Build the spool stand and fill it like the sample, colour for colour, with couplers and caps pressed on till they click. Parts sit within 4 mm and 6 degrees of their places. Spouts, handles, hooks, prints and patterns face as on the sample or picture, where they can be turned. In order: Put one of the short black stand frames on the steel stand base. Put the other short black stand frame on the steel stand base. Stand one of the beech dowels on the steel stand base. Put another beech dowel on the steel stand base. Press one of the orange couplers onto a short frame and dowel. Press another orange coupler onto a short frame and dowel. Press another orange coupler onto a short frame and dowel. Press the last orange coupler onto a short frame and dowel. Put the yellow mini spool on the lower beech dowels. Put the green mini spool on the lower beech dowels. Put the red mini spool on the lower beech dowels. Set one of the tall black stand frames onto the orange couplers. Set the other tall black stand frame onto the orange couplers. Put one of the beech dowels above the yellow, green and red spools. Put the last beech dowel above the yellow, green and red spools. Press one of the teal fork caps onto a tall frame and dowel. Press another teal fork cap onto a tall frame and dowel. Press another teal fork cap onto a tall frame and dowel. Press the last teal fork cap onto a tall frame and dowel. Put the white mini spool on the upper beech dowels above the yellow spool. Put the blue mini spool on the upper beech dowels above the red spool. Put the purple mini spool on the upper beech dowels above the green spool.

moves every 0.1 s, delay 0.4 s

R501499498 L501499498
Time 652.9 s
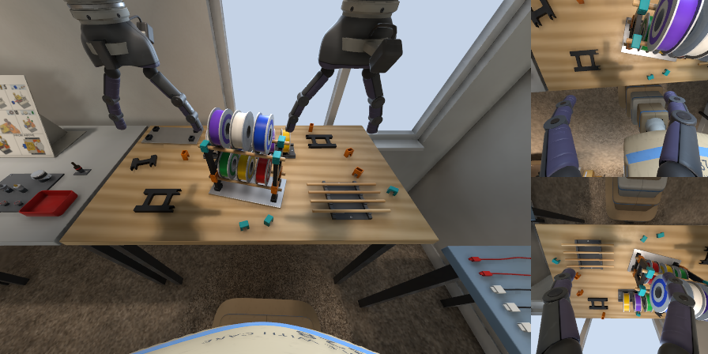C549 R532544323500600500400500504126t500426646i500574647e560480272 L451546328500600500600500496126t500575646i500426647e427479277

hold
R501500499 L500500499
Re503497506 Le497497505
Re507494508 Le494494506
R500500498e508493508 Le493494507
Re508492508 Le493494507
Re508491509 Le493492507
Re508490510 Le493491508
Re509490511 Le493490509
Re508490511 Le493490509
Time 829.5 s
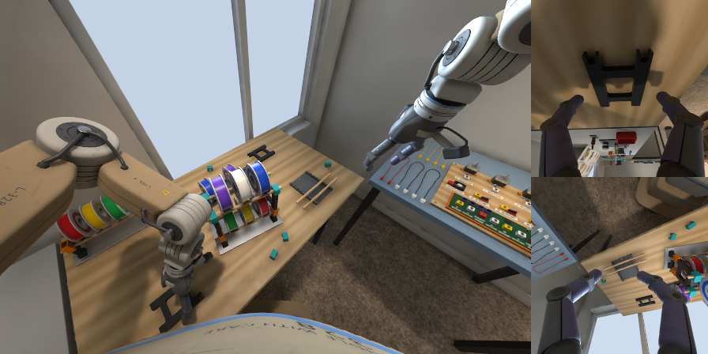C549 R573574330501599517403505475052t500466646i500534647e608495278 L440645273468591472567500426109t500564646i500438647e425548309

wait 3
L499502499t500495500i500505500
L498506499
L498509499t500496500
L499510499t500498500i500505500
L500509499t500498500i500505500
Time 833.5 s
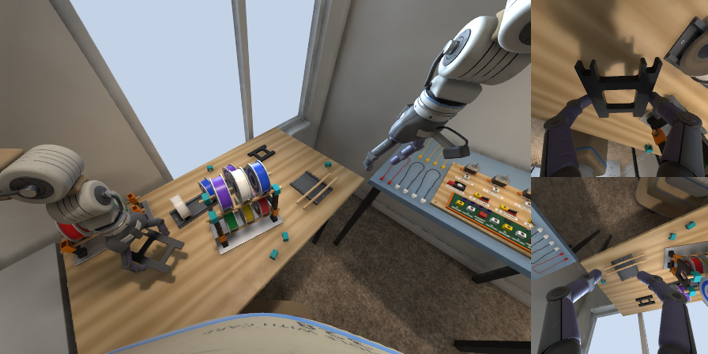C549 R573573330501599517403505475052t500466646i500534647e609495278 L422626302514599502511497599081t500550646i500452646e371533277

L485488521494456486500
L485488521492456484500
L485488521490456483500
L485488520489458482500
L484489519488459481500
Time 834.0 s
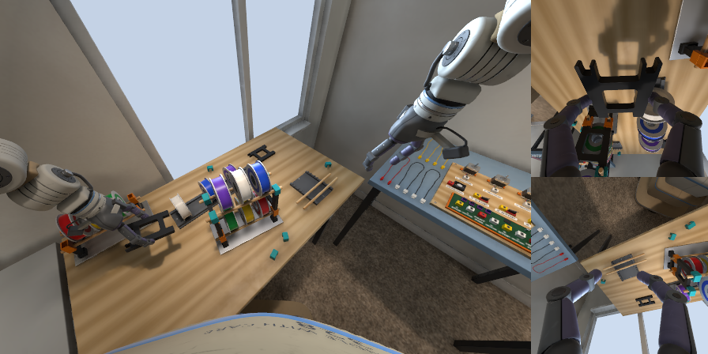C549 R573574330501599517403505475052t500466646i500534647e609495278 L414620315531594514432512572081t500550646i500452646e364536263

L484489520487459480500
L484490519485460479500
L484490518484461478500
L484491517484462477500
L483491515483463476500
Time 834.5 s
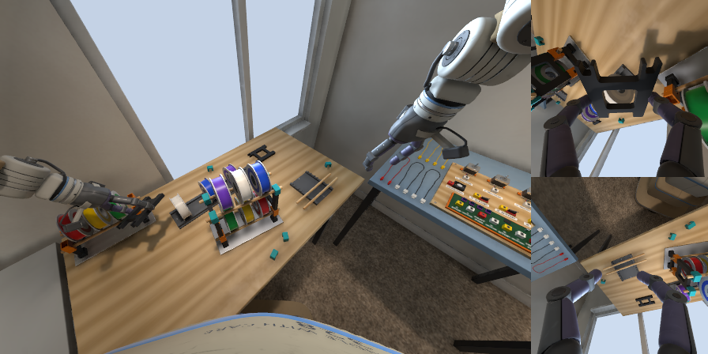C549 R573574330501599517403505475052t500466646i500534647e609495278 L405615327547584525413550496081t500550646i500452646e362538257

L481492513482464474500
L481494512481465472500
L482495510480466471500
L482497507479468470500
L482499504479470470500
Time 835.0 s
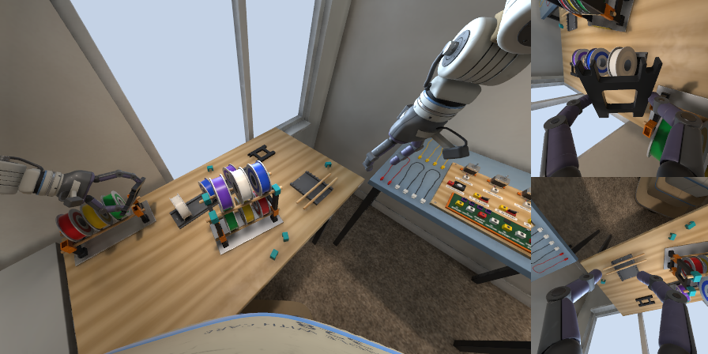C549 R573574330501599517403505475052t500466646i500534647e609495278 L397610337559572537462565435081t500550646i500452646e362540256

L483501502479472469500
L486504500482477473500
L488507499485482477500
L492509500491489486500
L497510500497495494500
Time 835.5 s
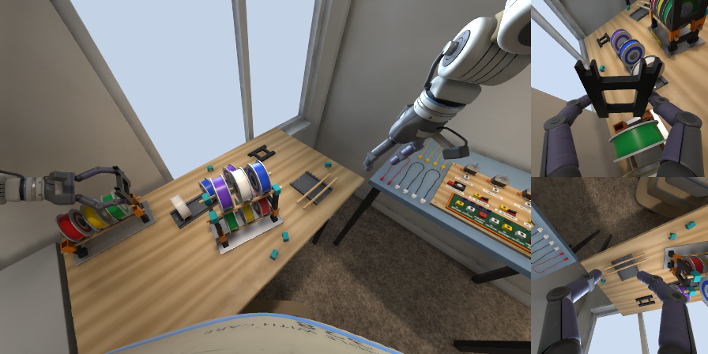C549 R573574330501599517403505475052t500466646i500534647e609495278 L386609342568552552545525415081t500550646i500452646e362545255

L500506499
hold
hold
hold
L501498499
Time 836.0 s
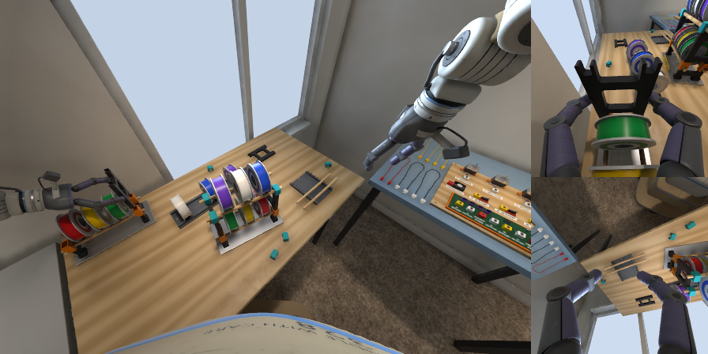C549 R574574330501599517403505475052t500466646i500534647e609495278 L382614342570544557563500423081t500550646i500452646e363551256

hold
L502497499
hold
L502498499
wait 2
L503500498500500499500
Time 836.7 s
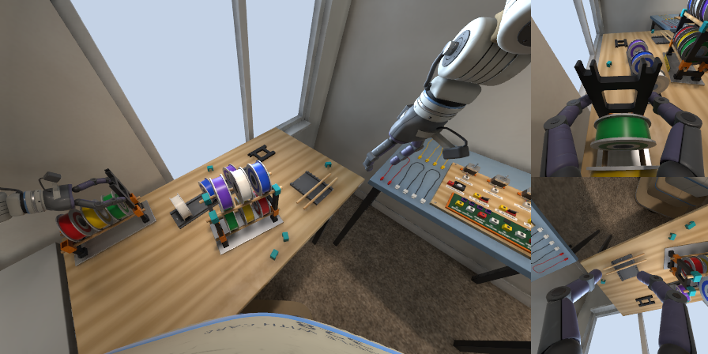C549 R573574330501599517403505475052t500466646i500534647e609495278 L382614342569544557564500423081t500550646i500452646e363550256

L503501497
L502500498
hold
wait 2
L501499499501500500500
L501499499502500501500
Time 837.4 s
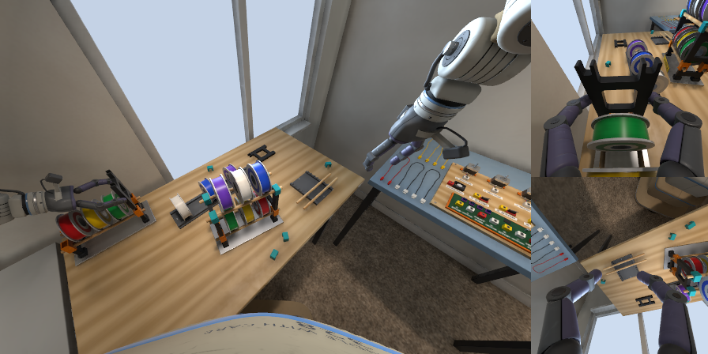C549 R573574330501599517403505475052t500466646i500534647e609495278 L383615342570543557564499423081t500550646i500452646e363551256

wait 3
L501498498
L500500498
L501502498
L501503499
L501504499
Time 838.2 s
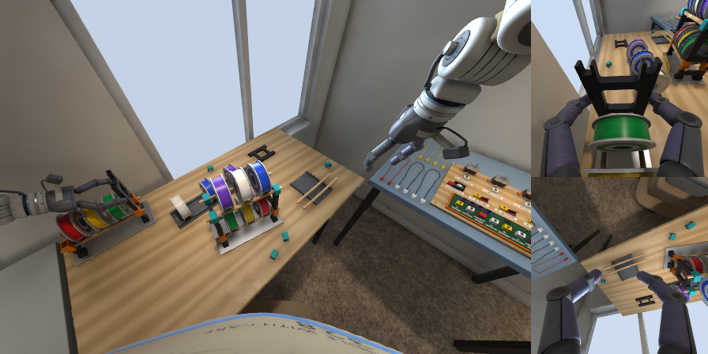C549 R573574330501599517403505475052t500466646i500534647e609495278 L382615342570543558564501423081t500550646i500452646e363551255

L501504499
L501504498
L501504498499500500500
L501505499
L501506499
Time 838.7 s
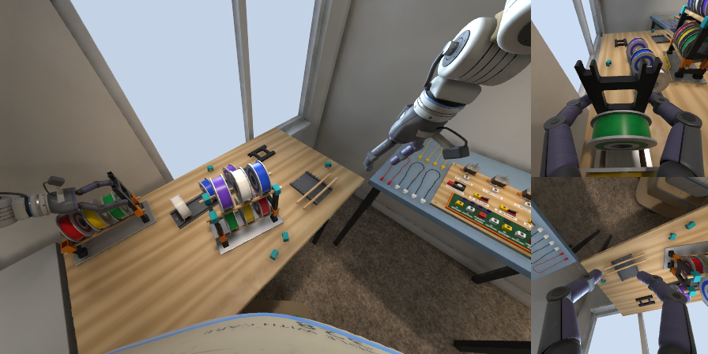C549 R573574330501599517403505475052t500466646i500534647e609495278 L382617342570543558563501423081t500549646i500452646e363553256

L501506499500499500500
hold
hold
hold
L502499499t500476498i500536494
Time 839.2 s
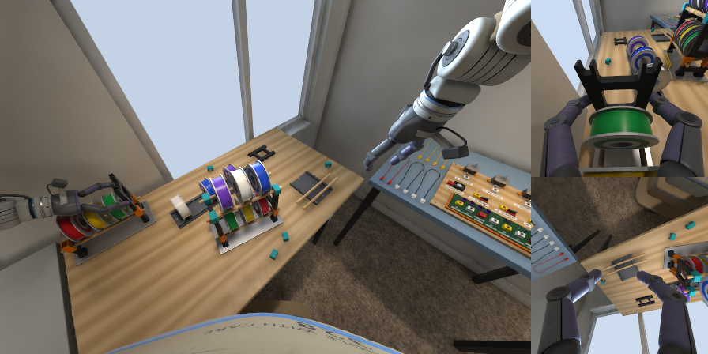C548 R573574330501599517403505475052t500466646i500534647e609495278 L382620342570543557563500423081t500549646i500452646e364555258

L502498499t500498500i500504500
Lt500502500i500498500
L501497498t500504500i500497500
L497495495t500508500i500492500
L493492492500501501500t500513500i500485500
L489485490501502503500t500509500i500489500
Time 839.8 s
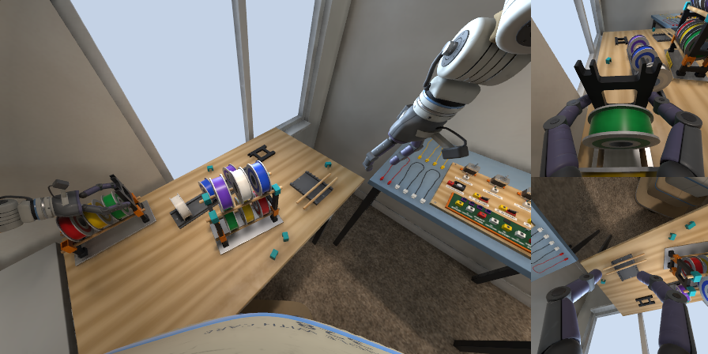C549 R573574330501599517403505475052t500466646i500534647e609495278 L382621342569543558564500423084t500551646i500451646e364555257

L488478490502503506500t500504500i500495500
L495471496503506513500
L504465501505510518500
L513463501505513521500
L524461502504515523500t500499500
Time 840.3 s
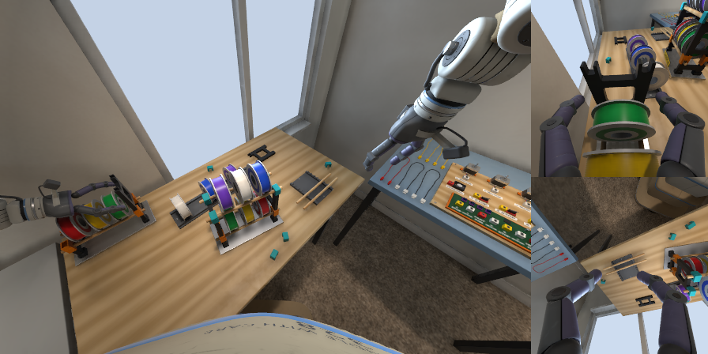C549 R573574330501599517403505475052t500466646i500534647e609495278 L379617339569544557563502422109t500563646i500437646e363552255

L531464502503516523500
L530472503503515521500
L526479504504513518500
L518489503503510512500
L511494501502506507500
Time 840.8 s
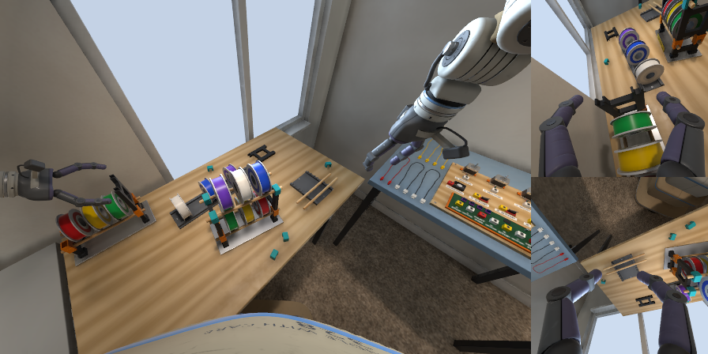C549 R574574330501599517403505475052t500466646i500534647e609495278 L382600339562561550543527414110t500564646i500437646e361540251

L506497500502503503500
hold
L501498499
hold
B501500498
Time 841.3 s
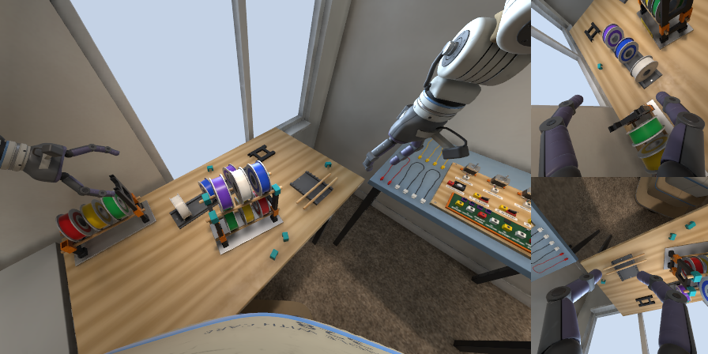C549 R573574330501599517403505475052t500466646i500534647e609495278 L393591341551575542514541410109t500563646i500437646e362537255

B504498489
B509494475
B514490461
B518487450
B521485440
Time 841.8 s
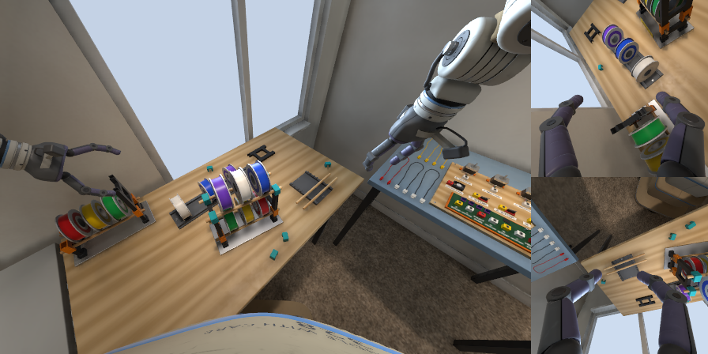C548 R573574330501599517403505475052t500466646i500534647e609495278 L393591341552574542513542410109t500563646i500437646e362537255

B524483433
B525482429
B525482429
B525483430
B522485438
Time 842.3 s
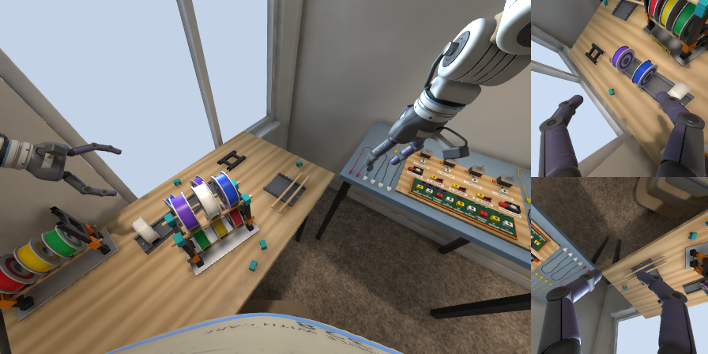C549 R574574330501599517403505475052t500466646i500534647e609495278 L394592341552574542513542410109t500563646i500437646e362537256

B519487446
B515490458
B510493472
B505496486
hold
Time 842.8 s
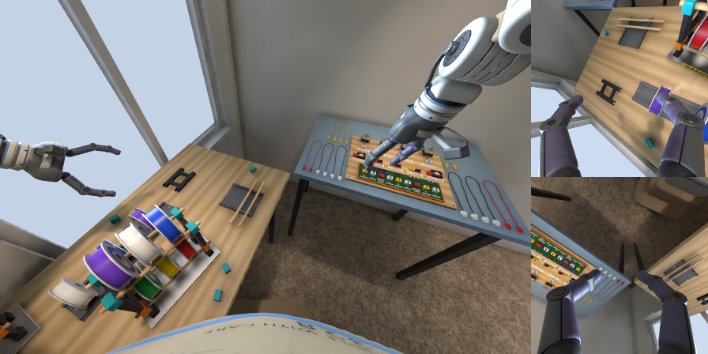C549 R573574330501599517403505475052t500466646i500534647e607495278 L393592341552574542513542410109t500563646i500437646e360537251

hold
hold
hold
hold
hold
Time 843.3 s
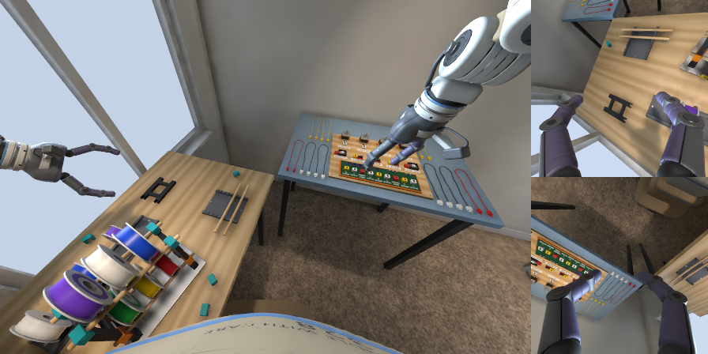C549 R573573330501599517403505475052t500466646i500534647e609495278 L393591341552574542513542410109t500563646i500437646e362537255

hold
hold
hold
L500503502502501501500
L500508506504504504500
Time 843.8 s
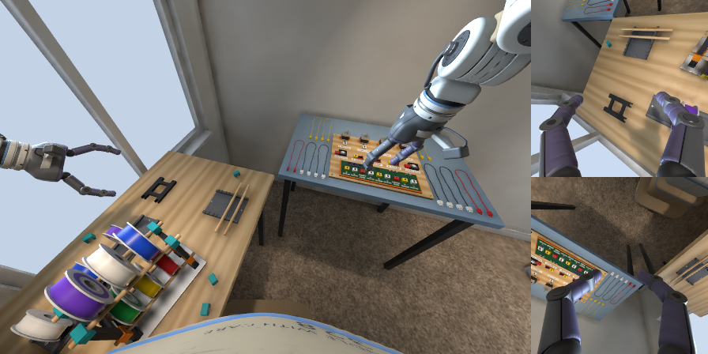C549 R573574330501599517403505475052t500466646i500534647e609495278 L393592341552574542513542410109t500563646i500437646e362537255

L499514510509510509500
L498520514515516514500
L497526518520520519500
L496530521522524523500
L495531522522525525500
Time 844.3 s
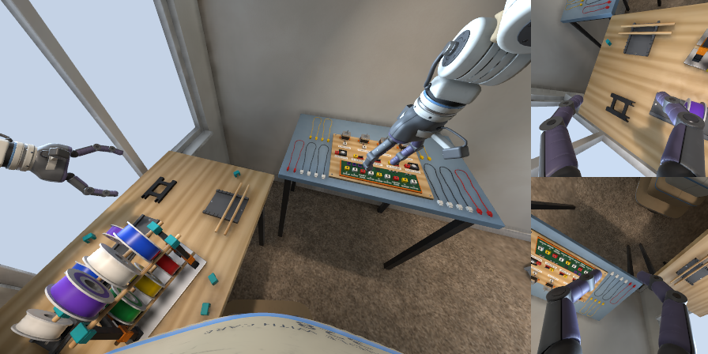C549 R573574330501599517403505475052t500466646i500534647e609495278 L393594343551574543507547412109t500563646i500437646e362537256

L496532522522525526500
L496532521521524527500
L496533522520525528500
L496533521519525529500
L496534520518525530500
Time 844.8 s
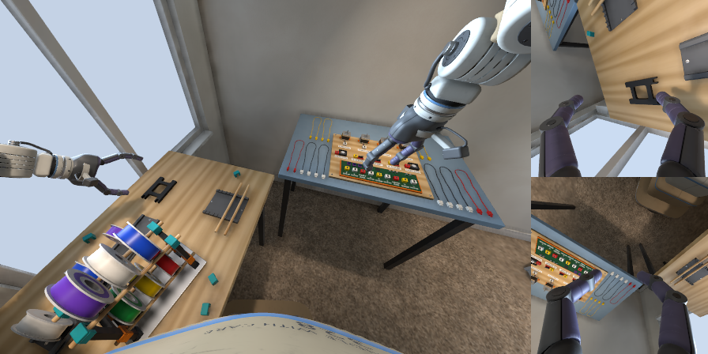C549 R573574330501599517403505475052t500466646i500534647e609495278 L390611355542575552452566443109t500563646i500437646e364541263

L497533518517524530500e516515523
L498533515516524530500
L498528511513520526500
L499524506510515521500
L500518503506508512500
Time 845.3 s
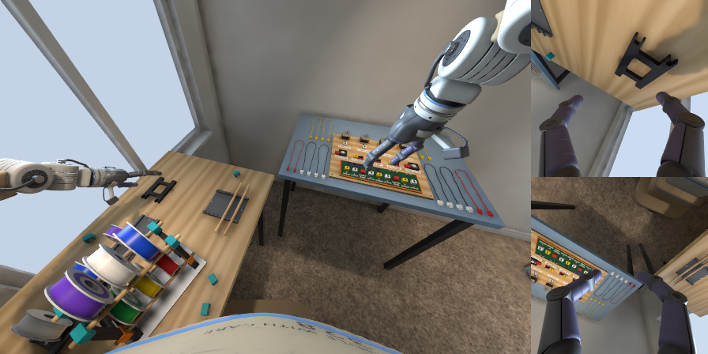C549 R573574330501599517403505475052t500466646i500534647e609495278 L388630367530573561408538499109t500563646i500437646e370548273

L501512500503503505500
L501505499
hold
hold
hold
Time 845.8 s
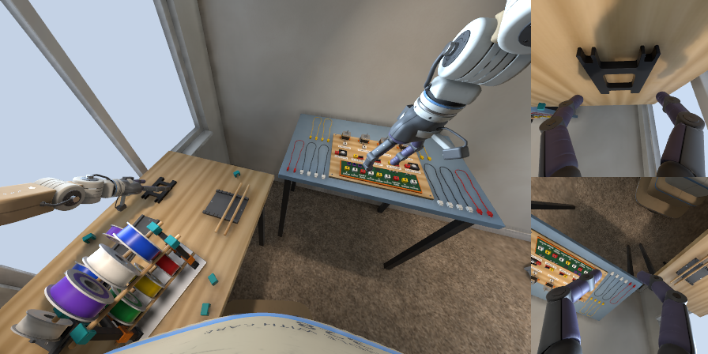C549 R573574330501599517403505475052t500466646i500534647e609495277 L386645372522571567405500531109t500563646i500437646e378558281

hold
L501500499t500495500i500506500
L501504500500499499500
L501507500i500505500
L502509499t500498500i500506500
L501508499t500498500i500506500
L501507498t500498500i500506500
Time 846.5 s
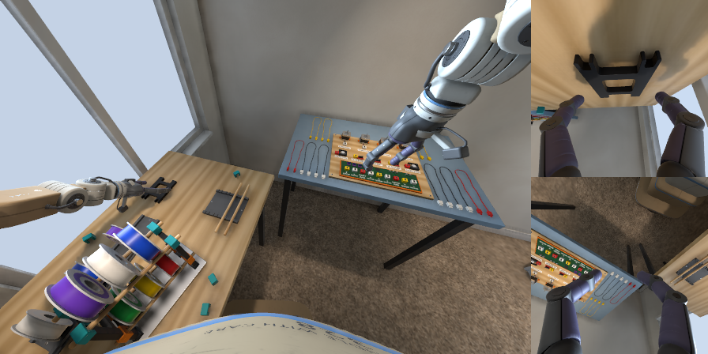C549 R573574330501599517403505475052t500466646i500534647e609495278 L386647372521571567405500530101t500559646i500441646e379560282

Lt500497500i500506500
L501500499t500496500i500506500
L501499499t500496500i500506500
Lt500496500i500501500
Lt500486501i500522499
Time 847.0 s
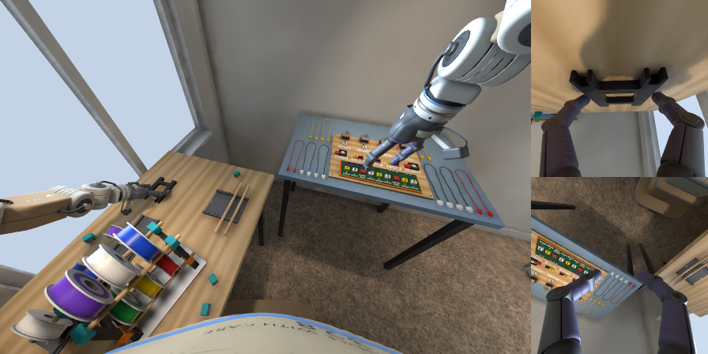C549 R573574330501599517403505475052t500466646i500534647e609495278 L386652372522571567405500530091t500556646i500448646e381564283

Lt500471498i500543491
Lt500459492i500559479
Lt500459492
Lt500457490i500559477
Lt500457491
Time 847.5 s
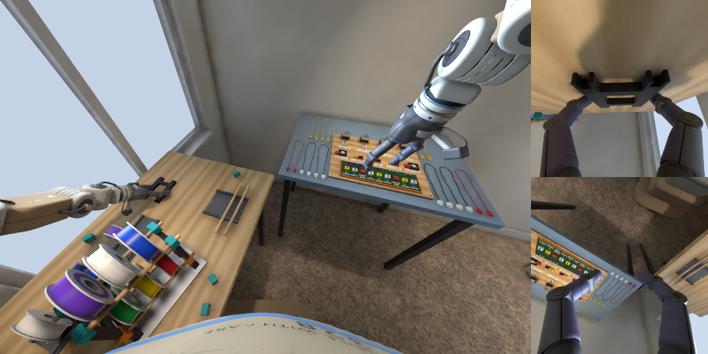C549 R573574330501599517403505475052t500466646i500534647e609495278 L386652372522571568405500530083t500552646i500453646e381564283

L501497499t500458491
L501493499
L500486499499500500500
L499475496498498498500
L499464492497495495500
L496456485493490490500
L494451480490485486500
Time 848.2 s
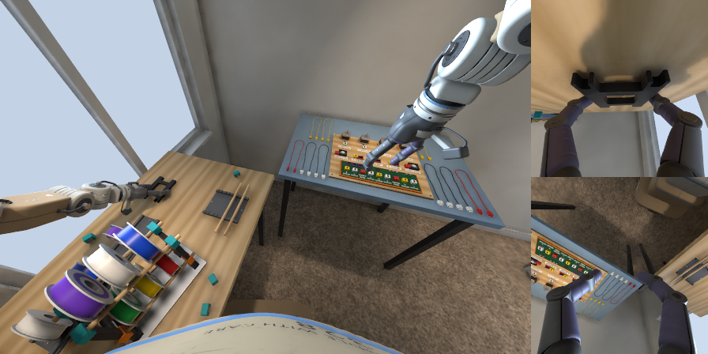C549 R573574330501599517403505475052t500466646i500534647e609495277 L386650372522571567405501530081t500551646i500454646e380562282

L493448476488482484500e481467477
L492449474487482485500
L491449472487481486500
L490448472487481486500
L490450472487481487500
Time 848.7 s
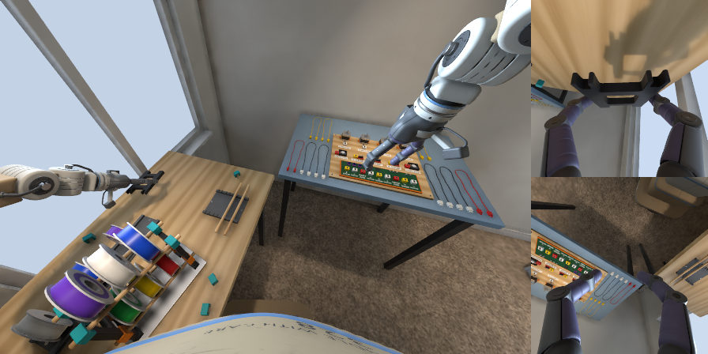C549 R573574330501599517403505475052t500466646i500534647e609495278 L383627364522576562403522506081t500551646i500454646e368545271

L490449471487480488500
L490451471488480490500
L491456473489481491500
L491463477490483491500
L491472481491486492500
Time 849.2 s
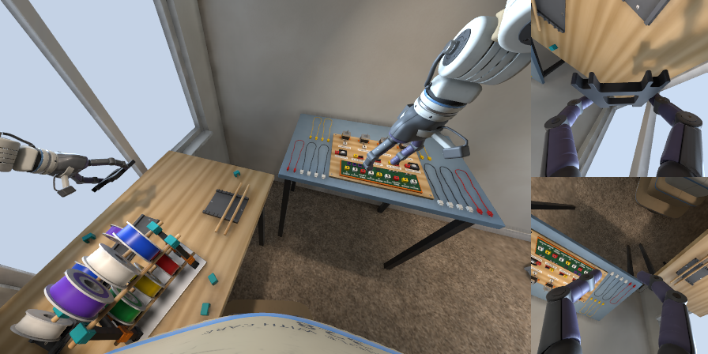C549 R573573330501599517403505475052t500466646i500534647e609495278 L378602350521583552414541469081t500551646i500454646e363537260

L492483486494490494500
L494490491496493496500
L498495495497496498500
hold
L501498499
